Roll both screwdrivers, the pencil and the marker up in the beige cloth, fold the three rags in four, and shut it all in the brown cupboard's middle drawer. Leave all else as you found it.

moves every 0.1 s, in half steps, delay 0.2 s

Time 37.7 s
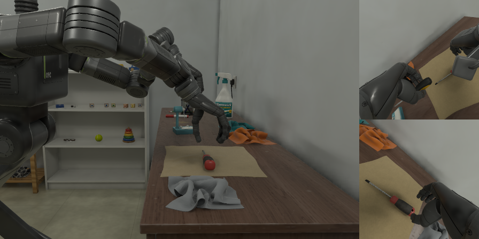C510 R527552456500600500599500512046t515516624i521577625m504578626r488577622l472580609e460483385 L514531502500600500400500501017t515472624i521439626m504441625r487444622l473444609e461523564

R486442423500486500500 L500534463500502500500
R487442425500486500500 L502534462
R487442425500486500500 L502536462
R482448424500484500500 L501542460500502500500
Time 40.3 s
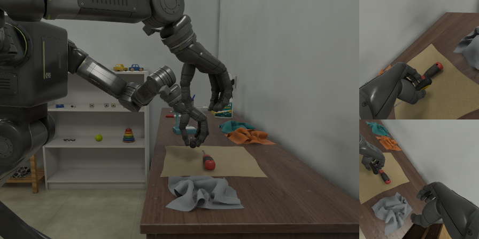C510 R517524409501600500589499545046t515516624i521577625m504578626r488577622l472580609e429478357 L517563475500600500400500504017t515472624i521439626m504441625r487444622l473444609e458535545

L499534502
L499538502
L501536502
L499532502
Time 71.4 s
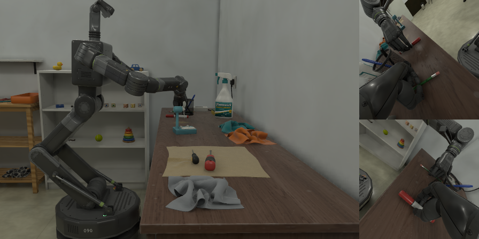C510 R502575677500600501501499600012t515532625i521559625m505558625r488555622l472555609e454524594 L506580727500600500497500600000t518464606i519446607m506456573r490460565l479461559e438536781

Lt500496498m500500497r500500497
L498500499m500500497r500500497l501500497
Lm500500497r500500497
Lm500500497r500500497l500500498
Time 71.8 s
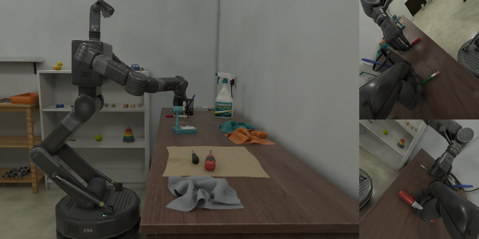C510 R502575677500600501501499600012t515532625i521559625m505558625r488555622l472555609e454524594 L506580727500600500497500600000t518463605i519446607m506456569r490460561l479461555e438536781

Lm500500497r500499497l500500498
hold
Lt500496499m500500497r500499498l500499498
hold
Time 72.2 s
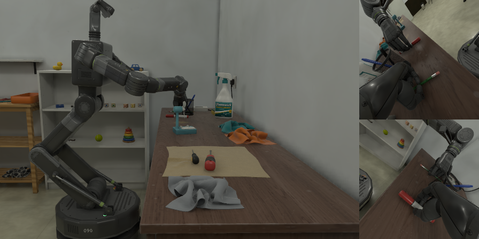C510 R502575677500600501501499600012t515532625i521559625m505558625r488555622l472555609e454524594 L506580727500600500497500600000t518463605i519446607m506456566r490460558l479461553e438536781

hold
Lm500499498r500499499l500499499
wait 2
R498490499 L498494501r500499499l500499499
R498484499 L498486501
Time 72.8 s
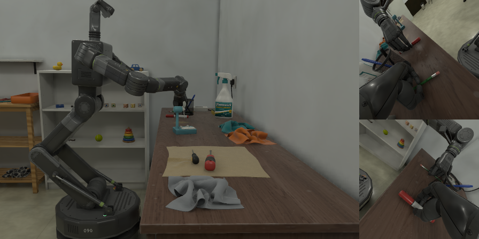C510 R502575677500600501501499600012t515532625i521559625m505558625r488555622l472555609e454524594 L506580727500600500497500600000t518463606i519446607m506455562r490459557l478459551e438536781

R500478500 L498480501500498500500
R500478500 L498476501
R498478501 L498478501
R498478499 L498478501
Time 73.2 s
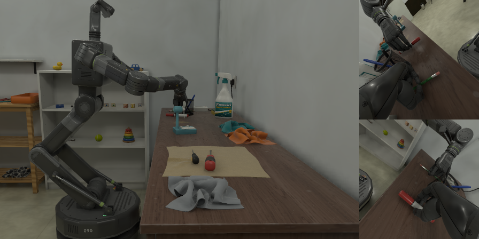C510 R502573677500600501501499600012t515532625i521559625m505558625r488555622l472555609e455522594 L506578728500600500497500600000t518463606i519446608m506455562r490458556l478458551e438536781

R498478499 L498478501
R499478498499500498500 L498478501
R500478500 L498478501
R499480498 L498480501
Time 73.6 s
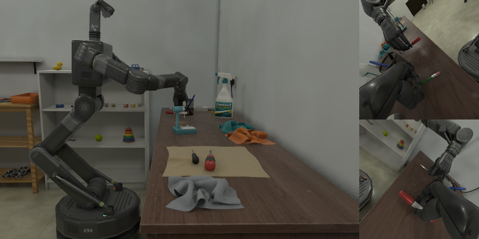C510 R502569677500600501500499600012t515532625i521559625m505558625r488555622l472555609e455521593 L506574728500600500496500600000t518463606i519446608m506455562r490458556l478458551e438534782

R498486499 L500486500
R498492499i500492497
hold
L498496499
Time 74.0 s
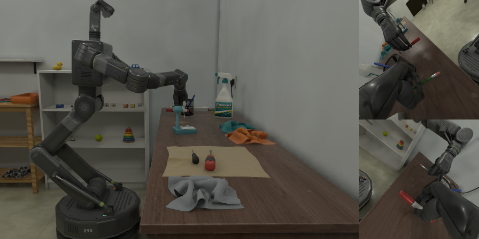C510 R502566677500600500500500600012t515532625i521559625m505558625r488555622l472555609e455520593 L506571728500600500496500600000t518463606i519446608m506455562r490458556l478458551e439534782

Rt499518494
R498494499 L498494501
R498488499 L498488501
R499474496 L496474501
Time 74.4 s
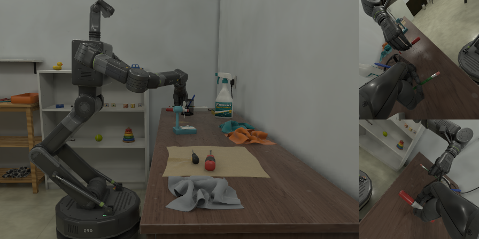C510 R502566677500600500500500600012t515532625i521559625m505558625r488555622l472555609e456520593 L506571728500600500496500600000t518463606i519446608m506455562r490458556l478458551e439534782

R498460494 L495458504
R498444492498500501500 L495442505
R498432492 L496430507
R500424492 L494424508
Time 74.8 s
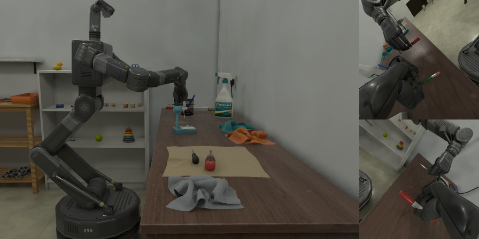C510 R502559676500600500500500600012t515532625i521559625m505558625r488555622l472555609e456517592 L506564729500600500496500600000t518463606i519446608m506455562r490458556l478458551e439531784

R499424490e509462493 L494424508501500502500
R501426487501502502500e509460493 L495422505
R508428485500508500500 L498424507502496501500
R515432479500514500500 L500424506500490500500
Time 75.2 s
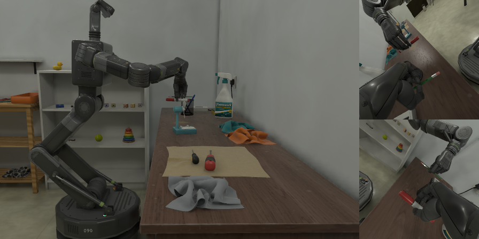C510 R502547674500600500501500600012t515532625i521559625m505558625r488555622l472555609e458510591 L505552730500600500496500600000t518463606i519446608m506455562r490458556l478458551e442526785

R522432475500520500500 L502424506500484500500
R523438473500524500500 L503428503500480500500
R524444474500524500500 L505436503500482500500
R519456478500518500500 L505448503500486500500
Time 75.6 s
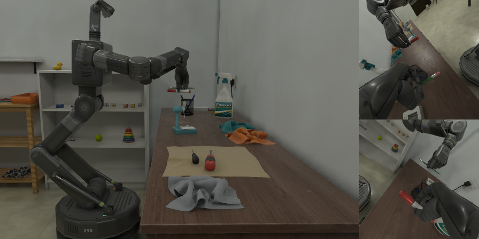C510 R506532670500600500513500599012t515532625i521559625m505558625r488555622l472555609e458504589 L505536732500600500487500599000t518463606i519446608m506455562r490458556l478458551e444520787

R512468484500512500500 L502464501500490500500
R505482490500508500500 L500480500
L498490501
hold
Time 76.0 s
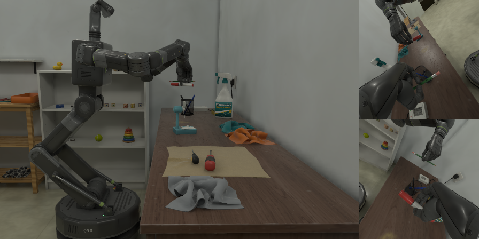C510 R510526666500600500522500597012t515532625i521559625m505558625r488555622l472555609e458500587 L506528732500600500480500598000t518463606i519446608m506455562r490458556l478458551e445517787

hold
hold
Lt501497499i501505497r499499500 B500497500
L498498499 B500492500
B500486500
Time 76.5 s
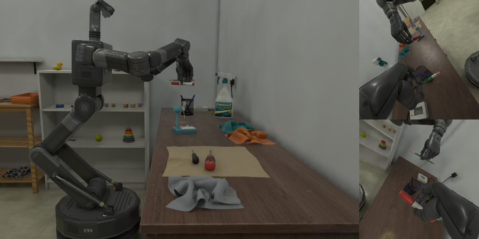C510 R510526666500600500523500597012t515532625i521559625m505558625r488555622l472555609e458500587 L506528732500600500480500598000t518463606i519446608m506455562r490458556l478458551e445517787

R498498494 B500480500
B500475500
B500469501
B500464501
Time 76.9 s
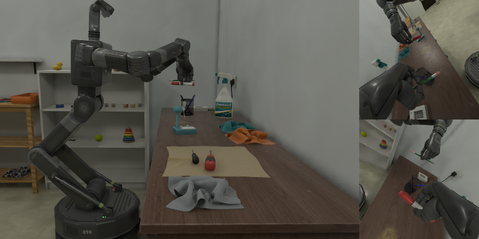C510 R510526660500600500523501597012t515532625i521559625m505558625r488555622l472555609e458500579 L506528726500600500480500598000t518463606i520446608m506455562r490457556l478458551e446517779

B500460500
B500455500
B501450500
B501446501
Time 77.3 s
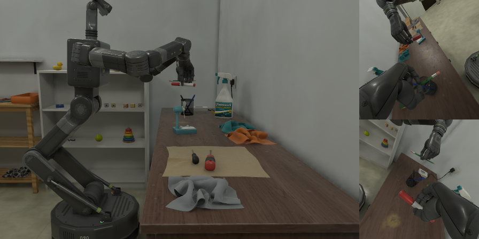C510 R510526642500600500523501597012t515532625i521559625m505558625r488555622l472555609e459500563 L507528708500600500480500598000t518463606i520446608m506455562r490457556l478458551e446517762

B500442501
B500439501
B500436500
B500433500
